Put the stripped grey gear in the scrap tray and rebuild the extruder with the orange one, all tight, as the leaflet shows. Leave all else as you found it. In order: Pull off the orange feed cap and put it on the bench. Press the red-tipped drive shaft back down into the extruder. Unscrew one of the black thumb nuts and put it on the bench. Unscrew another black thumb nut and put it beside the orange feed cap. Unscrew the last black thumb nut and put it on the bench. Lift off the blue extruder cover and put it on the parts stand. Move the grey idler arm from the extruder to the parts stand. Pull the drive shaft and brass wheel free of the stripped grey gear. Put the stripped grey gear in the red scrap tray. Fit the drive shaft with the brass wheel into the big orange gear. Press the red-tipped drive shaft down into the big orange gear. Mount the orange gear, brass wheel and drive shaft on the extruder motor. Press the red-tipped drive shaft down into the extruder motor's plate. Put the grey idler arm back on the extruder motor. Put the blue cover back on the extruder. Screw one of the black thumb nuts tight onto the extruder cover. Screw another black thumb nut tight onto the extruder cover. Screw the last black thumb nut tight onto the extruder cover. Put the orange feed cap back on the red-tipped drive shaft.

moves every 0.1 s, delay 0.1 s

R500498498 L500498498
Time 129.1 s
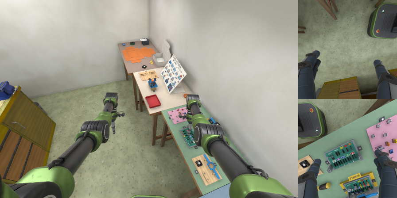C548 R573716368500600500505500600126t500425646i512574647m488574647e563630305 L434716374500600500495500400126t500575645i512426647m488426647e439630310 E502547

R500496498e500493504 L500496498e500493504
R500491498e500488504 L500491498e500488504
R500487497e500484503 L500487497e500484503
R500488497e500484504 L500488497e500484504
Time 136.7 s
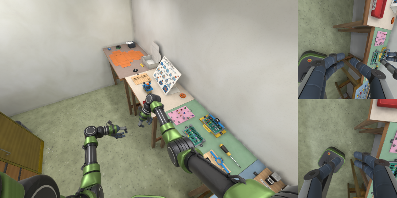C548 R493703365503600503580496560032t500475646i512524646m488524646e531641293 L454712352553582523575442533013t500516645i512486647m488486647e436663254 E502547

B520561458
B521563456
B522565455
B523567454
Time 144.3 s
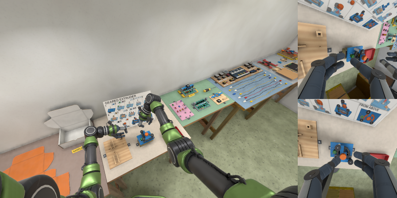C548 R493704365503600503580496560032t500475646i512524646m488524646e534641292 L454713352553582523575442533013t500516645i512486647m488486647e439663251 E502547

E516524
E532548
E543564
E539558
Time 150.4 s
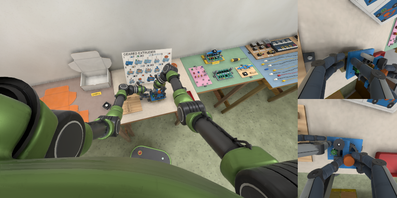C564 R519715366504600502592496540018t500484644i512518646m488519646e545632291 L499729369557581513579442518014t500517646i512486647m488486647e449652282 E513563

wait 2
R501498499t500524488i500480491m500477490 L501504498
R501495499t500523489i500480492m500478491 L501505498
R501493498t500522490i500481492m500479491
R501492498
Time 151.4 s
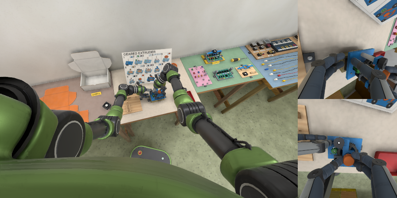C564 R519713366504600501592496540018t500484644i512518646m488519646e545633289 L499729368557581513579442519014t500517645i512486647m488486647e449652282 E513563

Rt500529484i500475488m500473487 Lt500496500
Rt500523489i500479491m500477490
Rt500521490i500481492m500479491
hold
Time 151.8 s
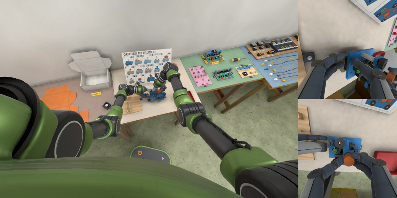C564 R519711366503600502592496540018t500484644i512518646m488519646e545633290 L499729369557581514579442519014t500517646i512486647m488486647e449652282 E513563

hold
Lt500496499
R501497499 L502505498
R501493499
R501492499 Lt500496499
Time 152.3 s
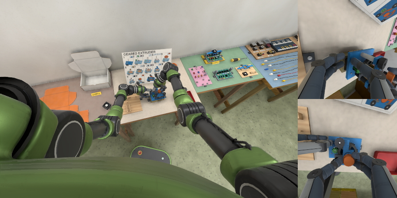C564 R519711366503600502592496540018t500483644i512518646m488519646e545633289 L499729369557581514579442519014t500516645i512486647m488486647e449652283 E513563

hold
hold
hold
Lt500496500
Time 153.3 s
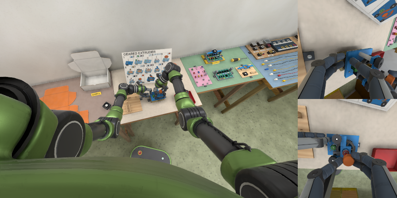C564 R522709362503600501593497537019t500482645i512518646m488519646e547636285 L499726368556582513580442519010t500513645i512486647m488486647e449653279 E513563

R549500455500521501500 L501465496505509507500t500503500
R547508457500522501500t500510497 L501474498507513510500
R537526467500522500500t500511497 L502483499509517512500
R525543479500522500500 L502487501509519513500t500504500i500496500m500496500
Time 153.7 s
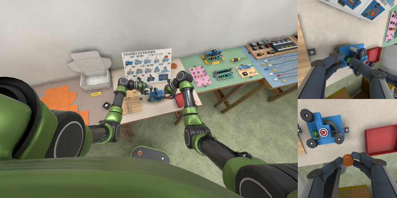C564 R538711349502600501599498512019t500481645i512517645m488518645e554650264 L499714368550586513586450504013t500515645i512486647m488486647e449654277 E513563

R513555489499522500500t500507498i500496499m500494498 L503488502508520513500t500509500i500491500m500491500
R506558495500521500500 L503489502507520513500t500508500i500492500m500492500
R502552497500518500500t500508498m500493498 L505489502507520513500
R501543497501514500500t500509497i500494498m500492497 L506490501506520513500
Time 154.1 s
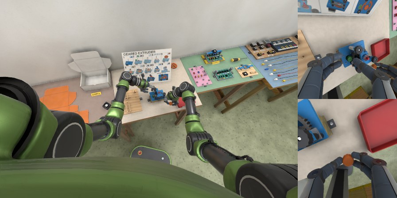C564 R542730345502600499599498488020t500481646i512518646m488519646e555651259 L500711369539591511591464480028t500523645i512478647m488478647e450652281 E513563

R500531498501509500500t500510497i500493498 L509490501506521513500
R500522499t500507497i500495498m500493498 L509492502505521513500
R500512499t500502499i500498499m500498499 L511494503505521513500
R500506499t500499500i500501500m500501500 L511496504504521512500
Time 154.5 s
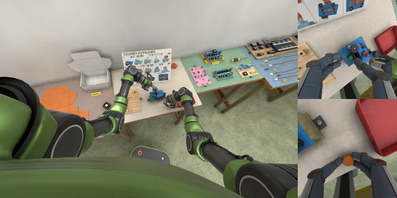C564 R542738345502600500598498480020t500481645i512518646m488519646e555651261 L502709369529595509588477459030t500524645i512477647m488477647e453651286 E513563

Rt500498500i500502500m500502500 L511497504503522512500
Rt500497500i500504500m500503500 L511497503502522512500
R500500499t500496500i500505500m500504500 L511498503502522512500
R500501499t500493500i500506501m500506501 L512498503501522512500
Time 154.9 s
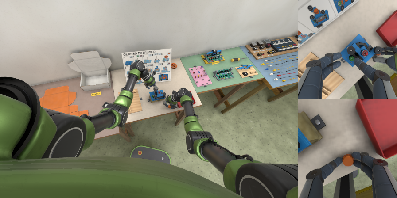C564 R542739345502600500598498480025t500478646i512521646m488521646e555651261 L506708371518598507578491438030t500524645i512477647m488477647e458647293 E513563

Rm500504501 L512498504501522512500
Rt500495500 L512499504500522512500
Rt500496500 L511499504499521512500
L510499503499520511500
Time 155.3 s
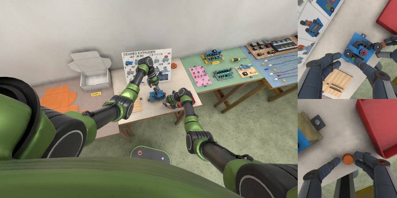C564 R542739345502600500598498480034t500474645i512525647m488526647e555651262 L509708373506600505560501420030t500524645i512477647m488477647e464641302 E513563

Rt500497501 L507498502499514507500
Rt500497501
hold
hold
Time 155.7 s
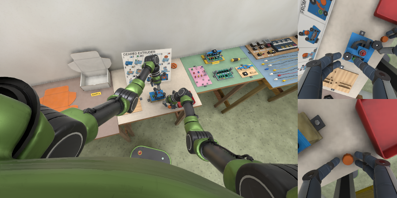C564 R542739345502600500598499480036t500473645i512525647m488526647e555651261 L511708373498600504547504412030t500524645i512477647m488477647e470635308 E513563

hold
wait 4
Rt500498501 L499500499
L498500499
hold
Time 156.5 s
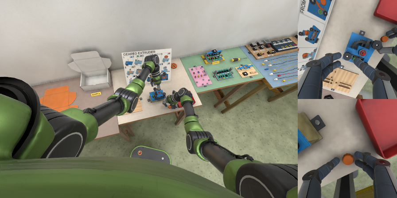C564 R542739345502600500598499480036t500473645i512525647m488526647e555651261 L511708373498600504547504412030t500524645i512477647m488477647e470635308 E513563

hold
hold
R499487498500501501500 L505498495501500501500t500496500i500505500m500505500
R500473498501502502500 L511497491503500502500t500495500i500506500m500506500
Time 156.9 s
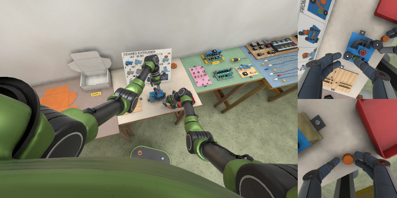C564 R542739345501600500598499480037t500472646i512525647m488526647e555651261 L511708373498600504547504412029t500523645i512478647m488478647e470635308 E513563

R500456499502504503500t500500501 L515497488504500502500
R501447499502506505500t500501500 L516498486504500502500t500499500i500501500m500501500
R505443501502508506500t500502499 L513502489503500502500t500496499i500504499m500504499
R511443506502508507500 L509506492t500498500i500502500m500502500
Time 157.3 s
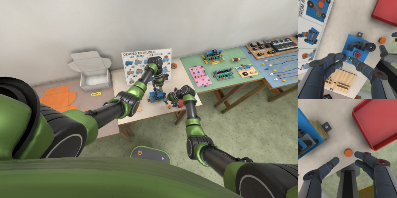C564 R542726345497600502597503475037t500472646i512525647m488526647e555653255 L515707370496600508547509412020t500520645i512482647m488482647e471637304 E513563

R525452516502509507500 L505507496501500501500t500496499i500504499m500504499
R537464526502509508500 L502506498501500500500t500493498i500506498m500506498
R548479534502510508500 L500504500t500500501i500499500m500499500
R552490537503509508500 Li500498501m500498501
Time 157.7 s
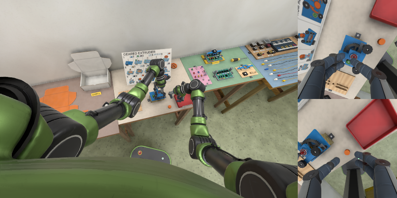C564 R550711351489599505593512465035t500473645i512525647m488526647e558653256 L517710369495599509547510412010t500514644i512487646m488487646e473638303 E513563

R549499533502508507500 L498500500i500497501m500497501
R541503527502507506500
R526503517 L498501499t500502500
R513501508 L499502499
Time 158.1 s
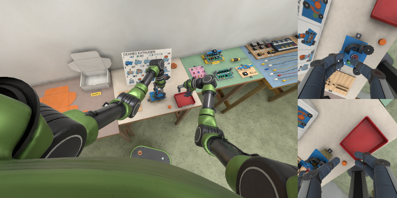C564 R565710362482598509588520457035t500473645i512525647m488526647e565648266 L517710369495599509547511412014t500516645i512484647m488484647e472638303 E513563

L499504498t500503500
L499505498
L499505498t500504501
R499499499 L499504498
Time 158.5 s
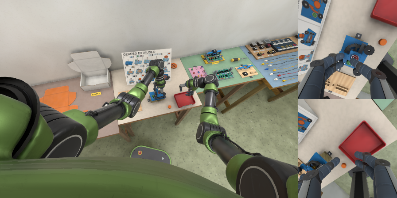C564 R568710363481598509588521457035t500473645i512525647m488526647e567646269 L517711369495599509547511412013t500515644i512484646m488484646e472638303 E513563

Lt500505502
Lt500506503
hold
Lt500507503
hold
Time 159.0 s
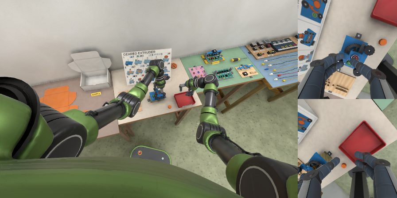C564 R567710363481598509588521457035t500473645i512525647m488526647e567646269 L517711370495599509547510412013t500515645i512484646m488484646e473637304 E513563

Lt500508503
hold
Lt500508503
R499499499 Lt500509503
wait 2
L499502498
R499500499 L499500498t500509502
L499498499t500510502
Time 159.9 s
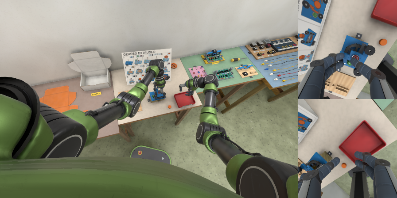C564 R567710363481598509588521457035t500473645i512526647m488526647e567646269 L517711370495599509547510412015t500516646i512484646m488484646e473637304 E513563

L500497498t500509502
L500495498
L499494498t500510501i500495500m500495500
L495492501498500499500t500513500i500493500m500493500
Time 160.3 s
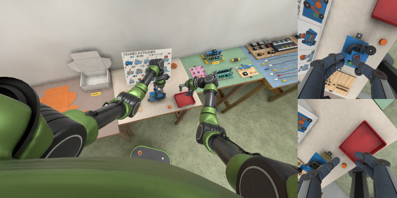C564 R567710363481598509588521457035t500473645i512525647m488526647e567646268 L517710370495599509547511412020t500521647i512484646m488484646e472637303 E513563

L489492504496500498500t500509499
L484494509496500497500t500498499i500496500m500496500
L482497509496500498500t500494499
R499499500 L486499507t500494499
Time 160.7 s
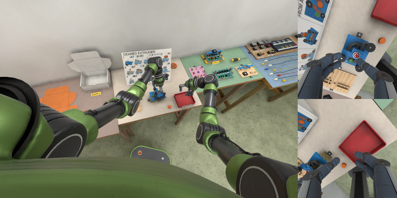C564 R567710363481598509588521457035t500473645i512525647m488526647e567646269 L513708372497600506547506412034t500529646i512478647m488478647e470636306 E513563

Lt500496499
hold
Lt500499500
hold
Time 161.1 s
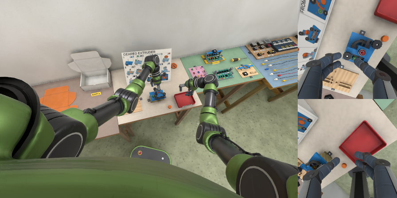C564 R567710363481598509588521456035t500473645i512525647m488526647e567646268 L511708373498600504547505412030t500524645i512477647m488477647e470635307 E513563

hold
hold
L499506499
L499511499
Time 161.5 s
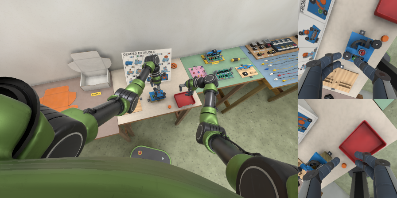C564 R567710363481598509588521457035t500473645i512525647m488526647e567646268 L511708373497600504547505412030t500524645i512477647m488477647e470635308 E513563

L499516498
L500516498
L500511498
hold
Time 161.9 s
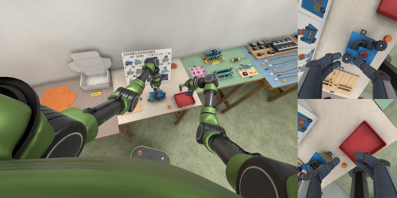C564 R567710363481598509588521457035t500473645i512525647m488526647e567646268 L511713373497600504547505412030t500524645i512477647m488477647e471634309 E513563

hold
Lt500496500i500504500m500504500
Lt500495500i500505500m500505500
hold
Lt500495500i500505500m500505500
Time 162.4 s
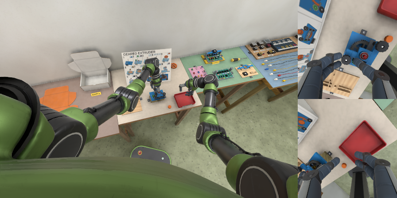C564 R567710363481598509588521457035t500473645i512525647m488526647e567646268 L511714373497600504547505412025t500522645i512480647m488480647e471634309 E513563

Lt500493497i500506498m500506498
Lt500483493i500514495m500513495
Lt500481490i500516493m500515493
Lt500485493i500514494m500512495
